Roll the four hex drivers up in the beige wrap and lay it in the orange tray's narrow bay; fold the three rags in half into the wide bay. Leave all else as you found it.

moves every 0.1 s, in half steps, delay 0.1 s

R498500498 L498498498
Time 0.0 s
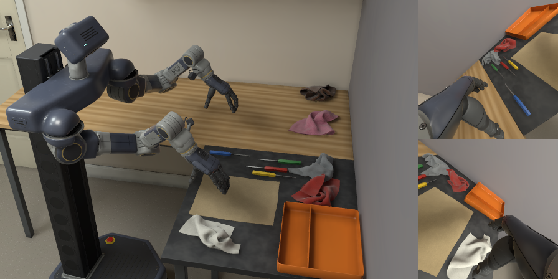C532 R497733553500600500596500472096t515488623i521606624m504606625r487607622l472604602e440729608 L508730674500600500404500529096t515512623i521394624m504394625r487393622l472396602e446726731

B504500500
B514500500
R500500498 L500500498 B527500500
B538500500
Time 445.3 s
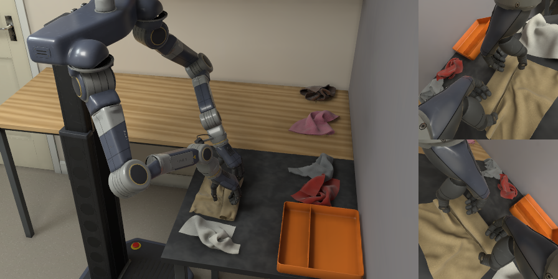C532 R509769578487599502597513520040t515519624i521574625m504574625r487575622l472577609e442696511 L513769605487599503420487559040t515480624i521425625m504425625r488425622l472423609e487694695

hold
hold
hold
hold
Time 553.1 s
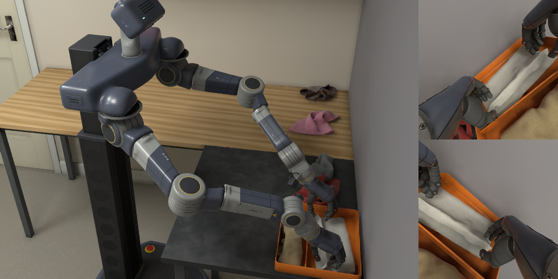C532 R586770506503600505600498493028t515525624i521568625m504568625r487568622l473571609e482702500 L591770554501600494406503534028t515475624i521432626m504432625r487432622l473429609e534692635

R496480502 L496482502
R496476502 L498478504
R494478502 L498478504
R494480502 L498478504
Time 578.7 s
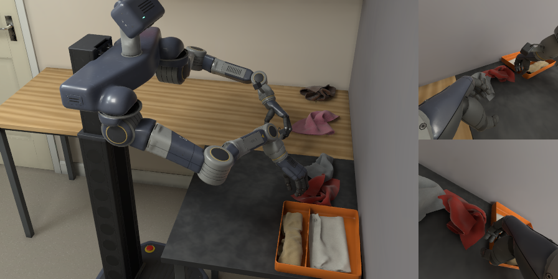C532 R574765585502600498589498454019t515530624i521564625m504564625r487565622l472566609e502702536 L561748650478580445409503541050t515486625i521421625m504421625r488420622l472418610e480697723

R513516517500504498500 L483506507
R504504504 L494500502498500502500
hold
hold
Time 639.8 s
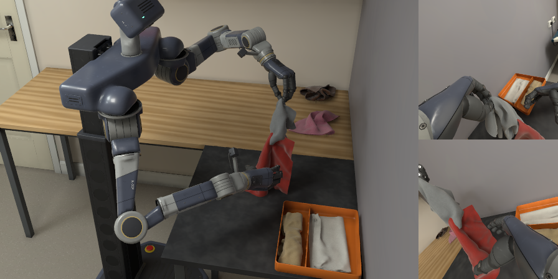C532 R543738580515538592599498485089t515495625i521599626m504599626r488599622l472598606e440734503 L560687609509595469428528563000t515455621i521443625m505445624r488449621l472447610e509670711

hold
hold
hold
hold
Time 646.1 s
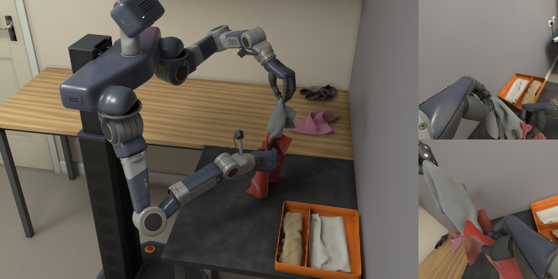C532 R552737604523534591597497476001t515537625i521552626m504553626r488550622l472554610e451744523 L560687609509595469428528563000t515455621i521443625m505445624r488449621l472447610e509670711

Rt500509499
Rt500510497i499494498m501497499
Rt501519493i498489496m501495497
Rt502527489i498485494m501493496
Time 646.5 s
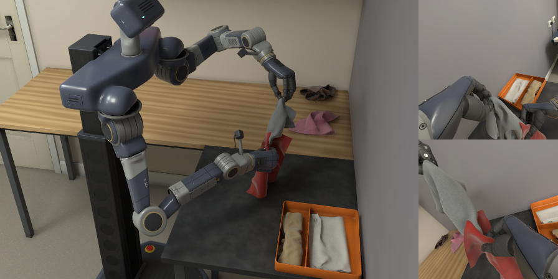C532 R552737604523534591597497476000t515538626i522552626m504549627r488547622l472549610e451744523 L560687609509595469428528563000t515455621i521443625m505445624r488449621l472447610e509670711

Rt503529488i498484494m501493496
hold
hold
hold
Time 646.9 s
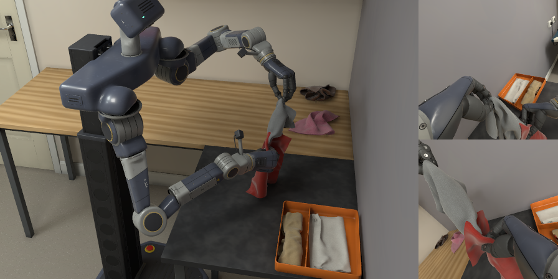C532 R552737604523534591597497476000t515539626i522550625m505549626r488547622l472549610e451744523 L560687609509595469428528563000t515455621i521443625m505445624r488449621l472447610e509670711

hold
hold
hold
hold
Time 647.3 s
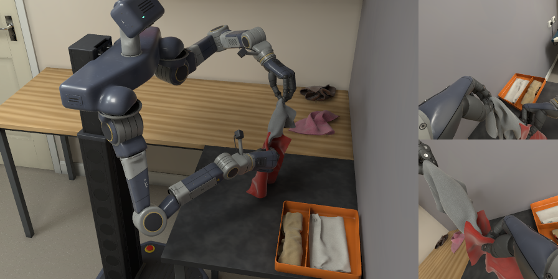C532 R552737604523534591597497476000t515539626i522550625m505549626r488547622l472549610e451744523 L560687609509595469428528563000t515455621i521443625m505445624r488449621l472447610e509670711

hold
hold
hold
hold
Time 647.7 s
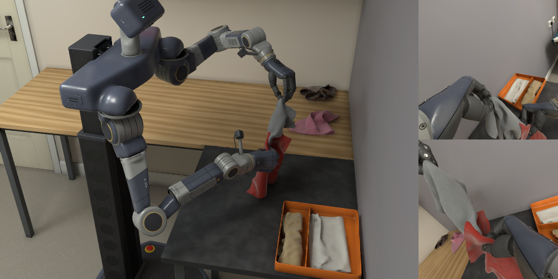C532 R552737604523534591597497476000t515539626i522550625m505549626r488547622l472549610e451744523 L560687609509595469428528563000t515455621i521443625m505445624r488449621l472447610e509670711

hold
hold
hold
hold
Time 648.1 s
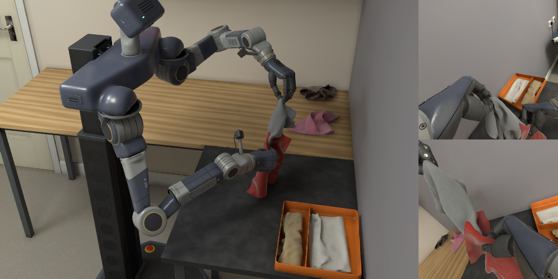C532 R552737604523534591597497476000t515539626i522550625m505549626r488547622l472549610e451744523 L560687609509595469428528563000t515455621i521443625m505445624r488449621l472447610e509670711

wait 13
R498500500497496492500 L496500500494504494500
R498500500495494484500 L494502500489506489500
R498498498495494482500 L492502499487508487500
R498498500495492482500 L494502502487508487500
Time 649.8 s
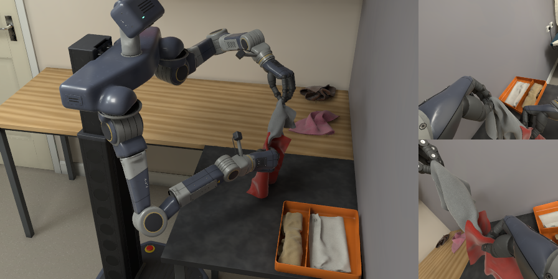C532 R552737604523534591597489479000t515539626i522550625m505549626r488547622l472549610e451743521 L559687609512592463431535564000t515455621i521443625m505445624r488449621l472447610e508674713

R498498500495492482500 L494502502487508487500
R496500500495494482500 L494504502487506487500
R496500498495494482500 L492504499487506487500
R498498498495492482500 L492504499489508487500
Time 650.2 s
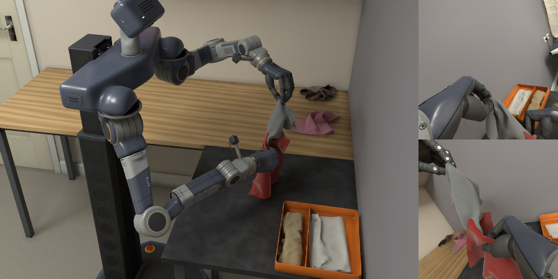C532 R552737604523535591596475485000t515539626i522550625m505549626r488547622l472549610e454738514 L559688609519586454439548563000t515455621i521443625m505445624r488449621l472447610e504685715

R498498500495492482500 L494504500489508489500e482542505
R498498500496492480500 L494502502487508489500
R496498500496492480500 L494502502487508487500
R496498500497494482500 L494504502487508487500
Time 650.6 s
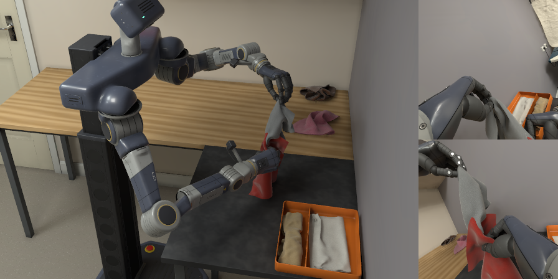C532 R552737604523535591592461492000t515539626i522550625m505549626r488547622l472549610e462727504 L558688609524580445448559562000t515455621i521443625m505445624r488449621l472447610e500695716

R496500500497494482500 L494504502487506487500
R498500500495492482500 L494504500487506487500
R498498500495492482500 L494504500487508489500
R498498500495492482500 L494504500487508489500
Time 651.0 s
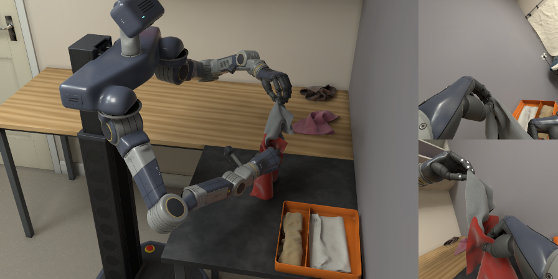C532 R552737604523534591586448498000t514539626i522550625m505549626r488547622l472549610e468720501 L558689609528571436457570558000t515455622i521443625m505445624r488449621l472447610e495707714

R498500500495494482500 L494504502487508487500
R498498500495494482500 L494504502489508487500
R496498500495492482500 L494504500489508487500
R496498500495492482500 L496504500489506489500
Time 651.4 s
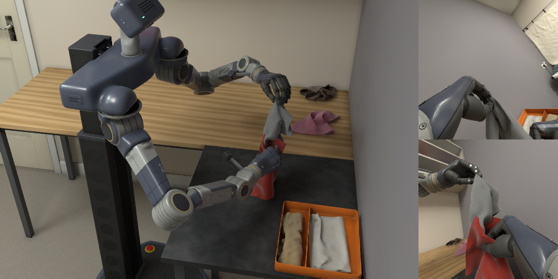C532 R552737604523534591577437504000t514539626i522550625m505549626r488547622l472549610e472716501 L557690609531562428468578553000t515455622i521443625m505445624r488449621l472447610e490719709

L496502500492504493500
hold
hold
hold
R498500500
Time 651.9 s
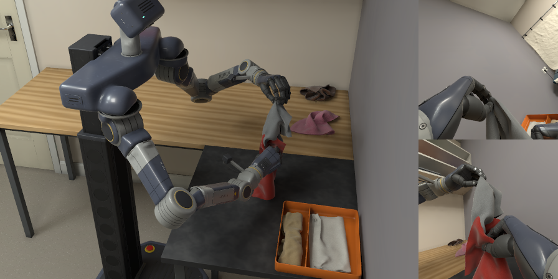C532 R551737604523534591573432507000t514539626i522550625m505549626r488547622l472549610e474714501 L557690609531557424472582550000t515456622i521443625m505445624r488449621l472447610e488726704

R498504500
R498508500
R498510500
R498510500
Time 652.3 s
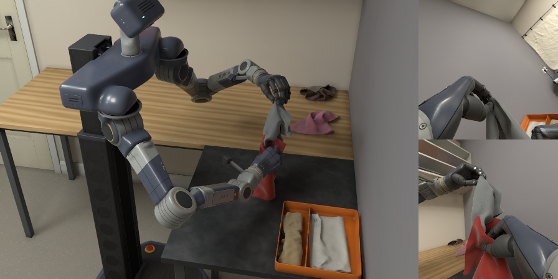C532 R552738604523534591573432507000t514539626i522550625m505549626r488547622l472549610e474715502 L557690609531557424472582550000t515456622i521443625m505445624r488449621l472447610e488726704

R498510498
R498510498
R498510500
R496510500
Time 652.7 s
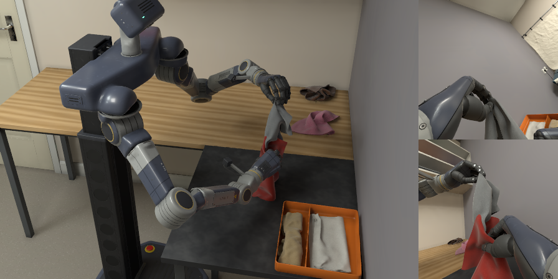C532 R552740604523534591573432507000t514539626i522550625m505549626r488547622l472549610e474716502 L557690609531557424472582550000t515456622i521443625m505445624r488449621l472447610e488726704

R496510500
R498510500
R498510500
R498510500
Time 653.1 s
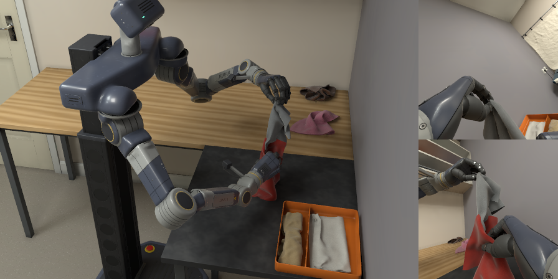C532 R552743604523534591573432507000t514539626i522550625m505549626r488547622l472549610e474717503 L557690609531557424472582550000t515456622i521443625m505445624r488449621l472447610e488726704

hold
hold
hold
hold
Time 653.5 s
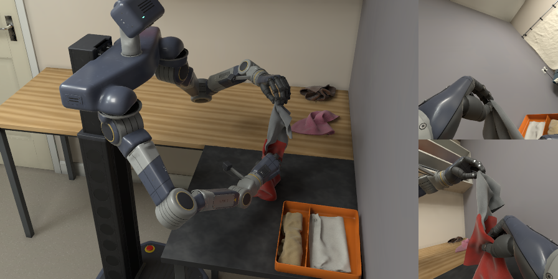C532 R552744604523534591573432507000t514539626i522550625m505549626r488547622l472549610e474717504 L557690609531557424472582550000t514456622i521443625m505445624r488449621l472447610e488726704

hold
hold
hold
hold
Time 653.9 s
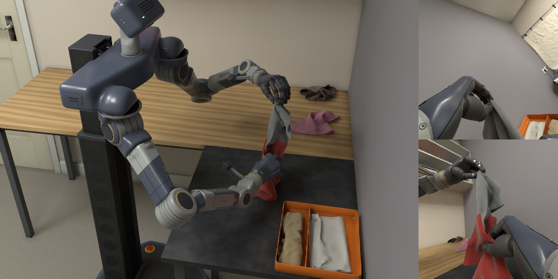C532 R552744604523534591573432507000t514539626i522550625m505549626r488547622l472549610e474717504 L557690609531557424472582550000t514456622i521443625m505445624r488449621l472447610e488726704

hold
hold
hold
R498502498
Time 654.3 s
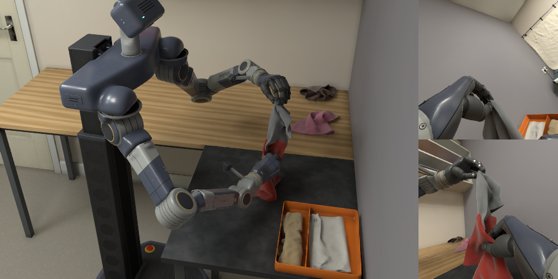C532 R552744604523534591573432507000t514539626i522550625m505549626r488547622l472549610e474717504 L557690609531557424472582550000t514456622i521443625m505445624r488449621l472447610e488726704

R498504498
R498506500
R496506502
R496506500
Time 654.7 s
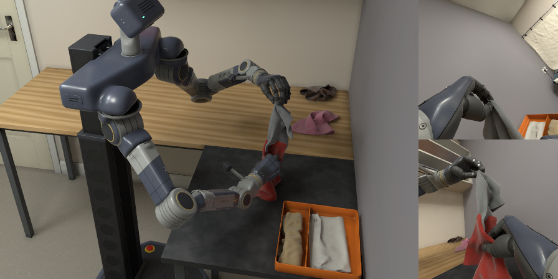C532 R552745604523534591573432507000t514539626i522550625m505549626r488547622l472549610e474717504 L557690609531557424472582550000t514456622i520443625m505445624r488449621l472447610e488726704

R498506500
R498506500
R498506500
hold
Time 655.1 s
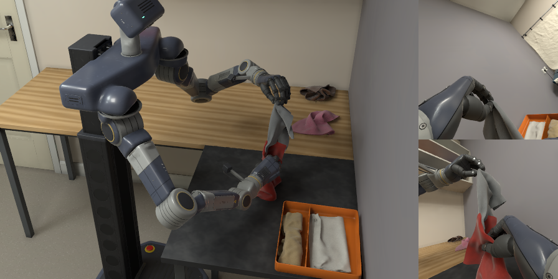C532 R552746604523534591573432507000t514539626i522550625m505549626r488547622l472549610e474718504 L557690609531557424472582550000t514456622i520443625m505445624r488449621l472447610e488726704

hold
hold
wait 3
R498504500
R498506500
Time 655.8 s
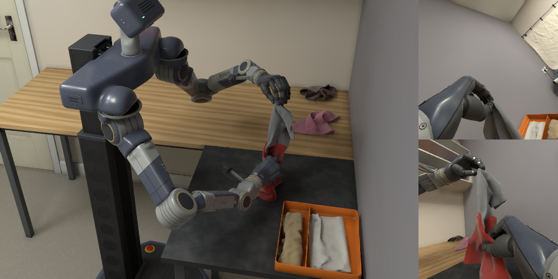C532 R552747604523534591573432507000t514539626i522550625m505549626r488547622l472549610e474718505 L557690609531557424472582550000t514456622i520443625m505445624r488449621l472447610e488726704

R496506500
R496506500
R498508498
R498508500
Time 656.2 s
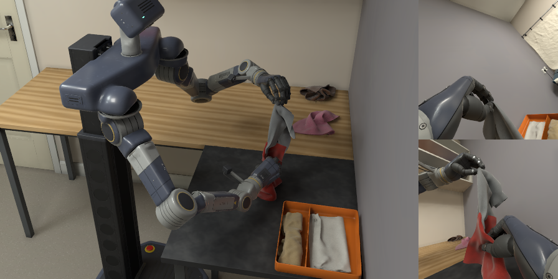C532 R552748604523534591573432507000t514539626i522550625m505549626r488547622l472549610e474719505 L557691609531557424472582550000t514456622i520443625m505445624r488449621l472447610e488726704

R498508500
R496508500 Lm500505498
hold
hold
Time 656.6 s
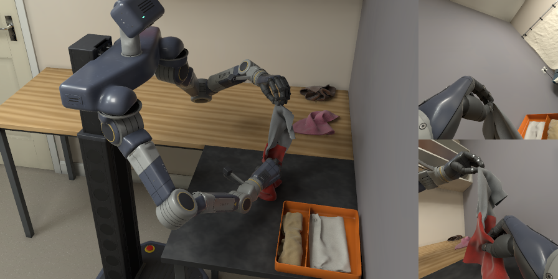C532 R552749604523534591573432507000t514539626i522550625m505549626r488547622l472549610e474719506 L557691609531557424472582550000t514457622i520444625m505445624r488449621l472447610e488726704

hold
Ll500501500
hold
hold
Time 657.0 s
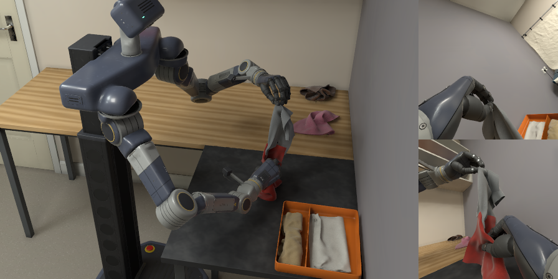C532 R552750604523534591573432507000t514539626i522550625m505549626r488547622l472549610e474719506 L557691609531557424472582550000t514457622i520444625m504445624r488449621l472447610e488726704

R498504500
R498508500
R498508502
R496510502 Lt504484493
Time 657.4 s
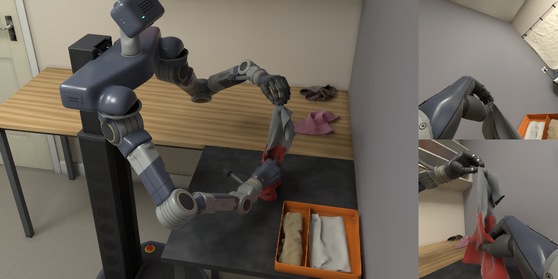C532 R552750604523534591573432507000t514539626i522550625m505549626r488547622l472549610e474719506 L557691609531557424472582550000t514457622i520444625m504445624r488449621l472448610e488726704

R496510500
R496510500
R498510500
R498510500
